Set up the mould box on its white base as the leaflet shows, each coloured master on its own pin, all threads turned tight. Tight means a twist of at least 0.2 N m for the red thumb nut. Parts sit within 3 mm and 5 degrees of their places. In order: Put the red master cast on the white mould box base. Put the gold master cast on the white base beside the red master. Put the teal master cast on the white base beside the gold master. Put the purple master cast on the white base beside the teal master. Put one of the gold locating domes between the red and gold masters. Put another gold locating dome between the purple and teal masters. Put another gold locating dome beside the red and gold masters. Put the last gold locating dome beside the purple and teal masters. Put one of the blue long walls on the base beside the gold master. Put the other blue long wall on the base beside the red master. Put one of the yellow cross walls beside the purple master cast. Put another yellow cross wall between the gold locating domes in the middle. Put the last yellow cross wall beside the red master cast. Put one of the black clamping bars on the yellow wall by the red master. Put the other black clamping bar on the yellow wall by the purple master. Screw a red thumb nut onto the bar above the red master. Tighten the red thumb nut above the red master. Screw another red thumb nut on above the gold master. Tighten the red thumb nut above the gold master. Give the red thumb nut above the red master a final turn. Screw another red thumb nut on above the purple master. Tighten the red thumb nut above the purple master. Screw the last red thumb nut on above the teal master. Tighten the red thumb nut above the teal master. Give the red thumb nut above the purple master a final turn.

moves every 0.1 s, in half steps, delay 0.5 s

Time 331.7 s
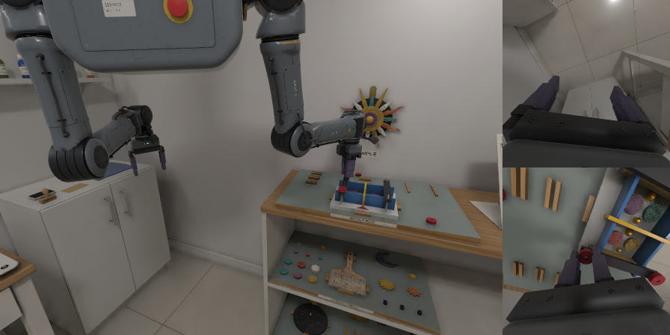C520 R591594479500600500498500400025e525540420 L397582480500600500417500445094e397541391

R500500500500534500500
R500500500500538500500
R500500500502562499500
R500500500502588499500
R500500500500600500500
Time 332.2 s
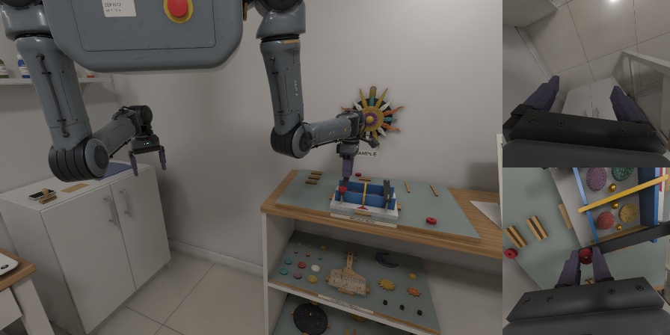C520 R591594479500600500439500421025e524540419 L397582480500600500417500445094e397541391

R499500498500596500500
R499500498500572500500
R499500498500548500500
R499500498500538500500
R499500498500534500500
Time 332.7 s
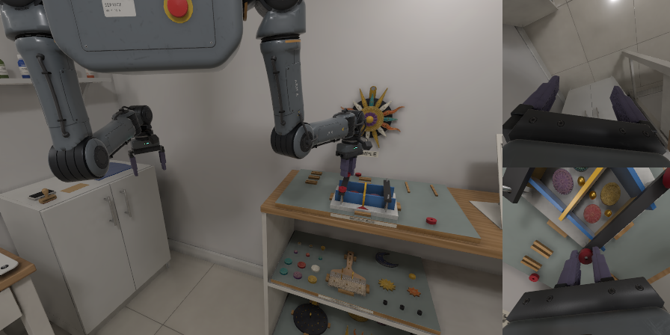C520 R591594479500600500407500463025e524541417 L397582480500600500417500445094e397541391

R499500498500534500500
R499500498500538500500
R499500498500562500500
R499500498500590500500
R499500498500600500500
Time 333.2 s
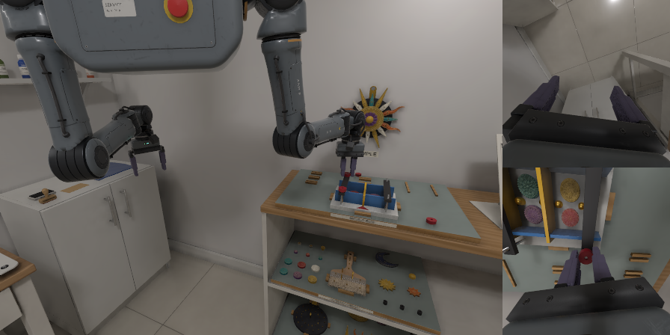C520 R591594479500600500403500524025e525540417 L397582480500600500417500445094e397541391

R499500498501598502500
R500500500501574502500
R500500500498548501500
R500500500497536499500
R500500500500534500500e513496506
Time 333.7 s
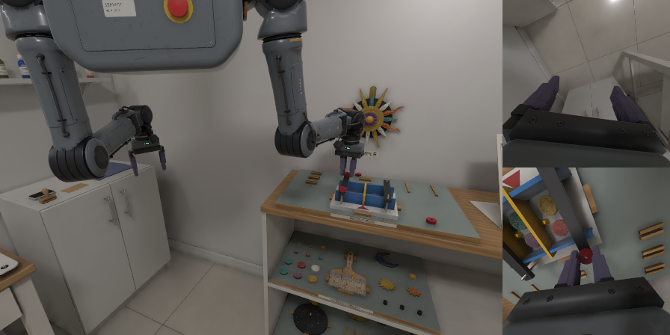C520 R591594479501600500429500570025e527540417 L397582480500600500417500445094e397541391

R500500500500534500500
R500500500500538500500
R500500500500562500500
R500500500500582500500
R502500499500558500500
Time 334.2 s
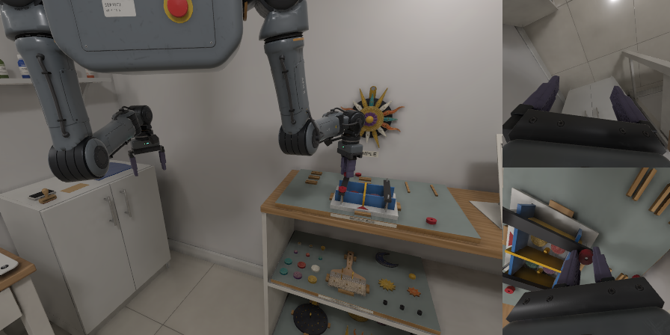C520 R591594479500600500484500599026e530540418 L397582480500600500417500445094e397541391

R500500500500466500500
hold
hold
hold
hold
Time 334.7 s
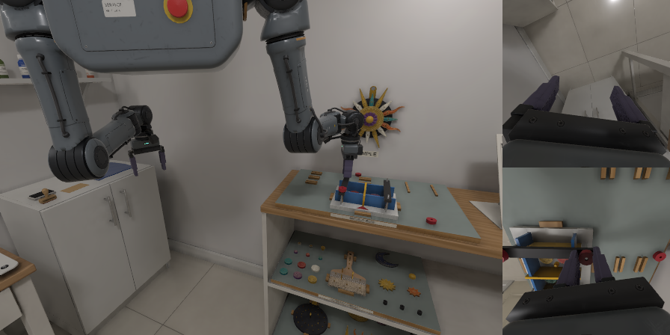C520 R591594479501600500534500594027e533539420 L397582480500600500417500445094e397541391

R500500500500500500510
hold
hold
hold
hold
hold
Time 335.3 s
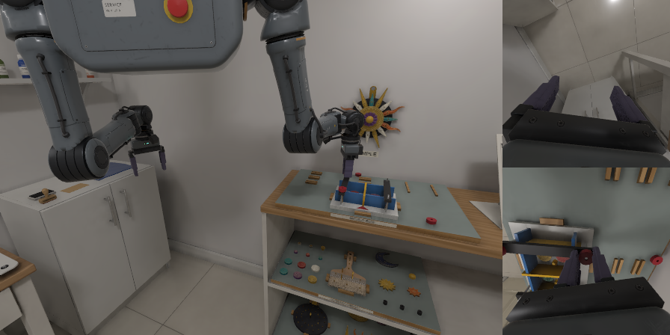C520 R591594479501600500520500598025e532539420 L397582480500600500417500445094e397541391

R500490500500498500500
R500474500500496500500
R510468487500478500500
R526470463500444500500
R526478458500440500500
R514490477500470500500e488504488
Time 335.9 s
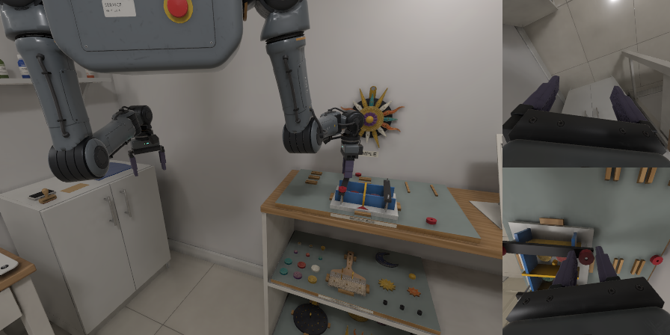C520 R591594479501600500520500598035e533539419 L397582480500600500417500445094e397541391

Re481504500
Re480504503
R500500500500500500500e483504503
R500500500500500500507e482504504
R515500479500476500500e481504500
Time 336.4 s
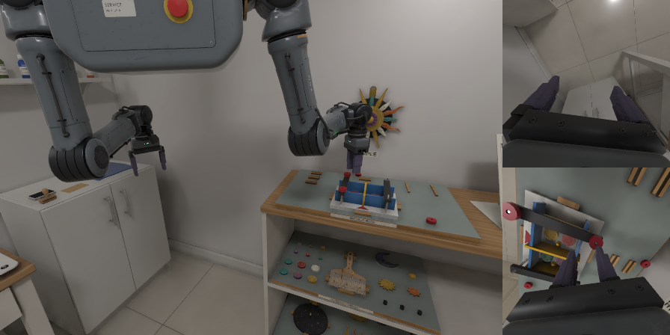C520 R595587473501600500488500599035e534539413 L397582480500600500417500445094e397541391

R540500443500440500500
R556500419500418500500
R560500414500412500500
R559500417500412500500
R559500417500410500500
